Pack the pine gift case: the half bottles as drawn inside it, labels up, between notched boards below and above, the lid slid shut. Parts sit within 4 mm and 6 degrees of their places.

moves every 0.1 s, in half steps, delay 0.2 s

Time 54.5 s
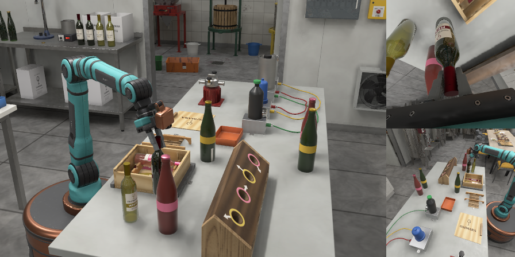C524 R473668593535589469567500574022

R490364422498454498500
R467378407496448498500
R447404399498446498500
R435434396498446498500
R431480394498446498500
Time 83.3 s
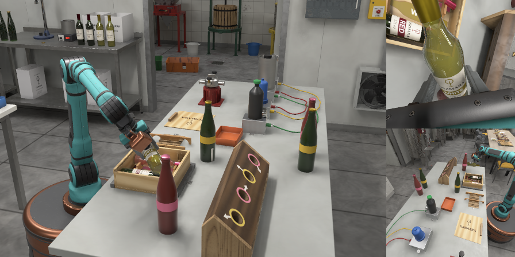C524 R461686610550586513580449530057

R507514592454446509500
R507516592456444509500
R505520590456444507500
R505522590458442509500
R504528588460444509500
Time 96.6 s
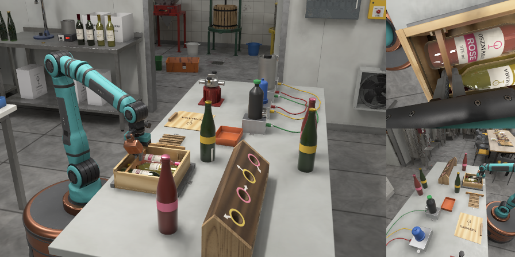C524 R440722662500600500596500473008

hold
hold
R498498500500500500513
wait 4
R500486502
R500470502
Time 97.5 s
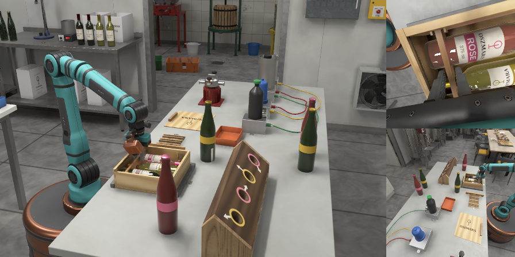C524 R440722662500600500596500473021

R500442504500498498500
R500418506500496498500
R509414520500484500500
R517428540500468500500
R528454561500448500500
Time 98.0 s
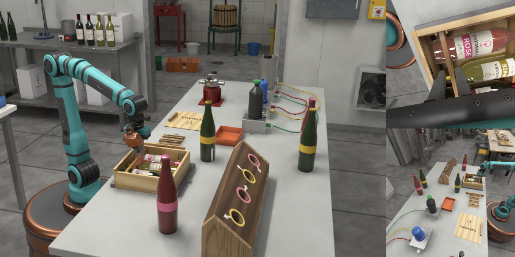C524 R441710663500600500597500476021

R532472575500436500500
R532490585500428500500
R531500589500426500509
R527508591502426500500
R523512591502426500500
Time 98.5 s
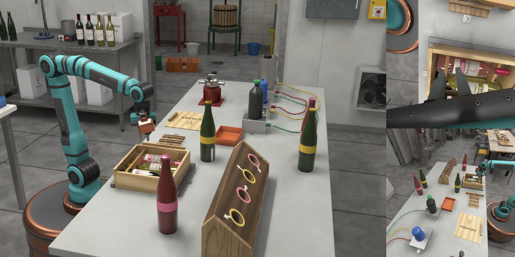C524 R447704679500600499597500523030

R521516589502426498500
R517516590502426498500
R511516592502426498500
R509516592502426500500
R504516586502428500500
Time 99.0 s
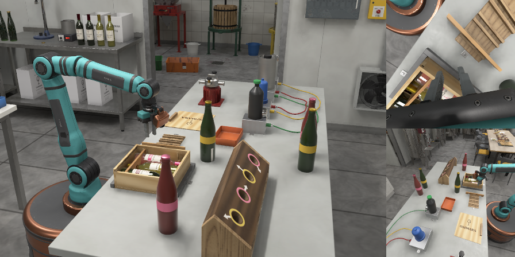C524 R452707699500600500569500572030

R502516578502434500500
R500514560502448498500
R497508544500464498500
R497504524500480500500
hold
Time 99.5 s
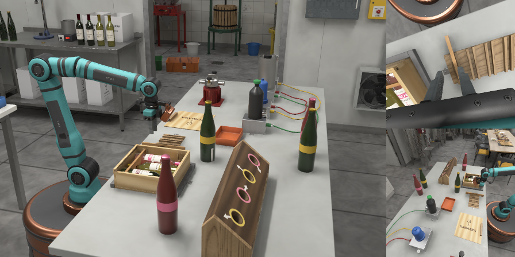C524 R453710715500600500530500595030

R498500502502498500500
hold
hold
R500510500
R500524500
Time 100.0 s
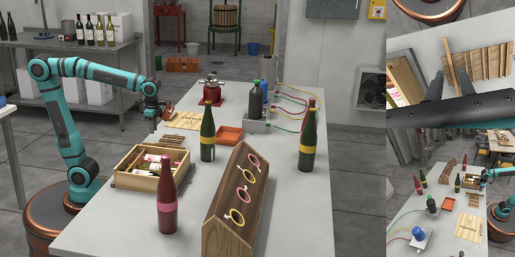C524 R453711716500600500526500596030

R502550498
R502570498
R502582498
R502580498
R500564500
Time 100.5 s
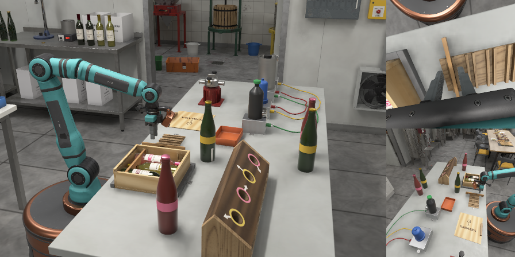C524 R453722716500600500526500596030

R498544500
R498522500
hold
hold
R498498502500500500470
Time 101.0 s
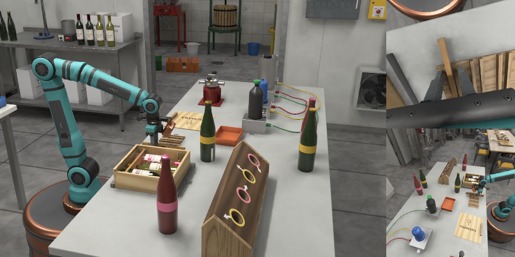C524 R454732716500600500526500596030

hold
hold
hold
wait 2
R498484500
R498466500
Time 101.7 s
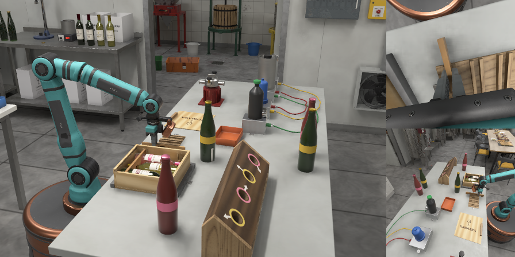C524 R453732716500600500526500596008

R500432498
R502406496500504500500
R513384482500518500500
R525380465500536500500
R539392447500552500500
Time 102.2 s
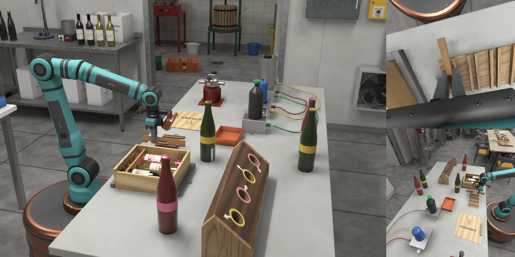C524 R454717715500600500529500596008

R546410433498562500500
R550430423498568500500
R550446417498570500500
R548462413500570500500
R545472409498568500500
